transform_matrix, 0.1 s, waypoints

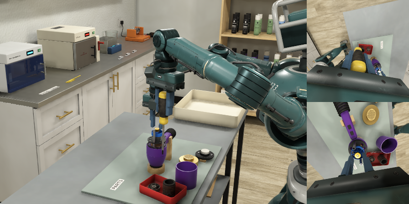R 535 -5 1031, 0 0 -100, -98 22 0, 27. L 428 298 1215, 0 1 -100, 88 -47 0, 29. Base. Camera 149 1352 1622, 27 -90 -33, -96 -29 2
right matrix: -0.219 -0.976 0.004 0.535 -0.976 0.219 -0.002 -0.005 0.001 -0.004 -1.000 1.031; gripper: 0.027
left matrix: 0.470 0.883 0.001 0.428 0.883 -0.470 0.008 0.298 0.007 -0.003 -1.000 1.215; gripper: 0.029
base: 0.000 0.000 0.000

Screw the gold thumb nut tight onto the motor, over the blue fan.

right matrix: 0.102 -0.995 0.004 0.535 -0.995 -0.102 0.000 -0.006 0.001 -0.004 -1.000 1.042
left matrix: 0.479 0.878 0.001 0.428 0.878 -0.479 0.009 0.298 0.008 -0.004 -1.000 1.215; gripper: 0.001
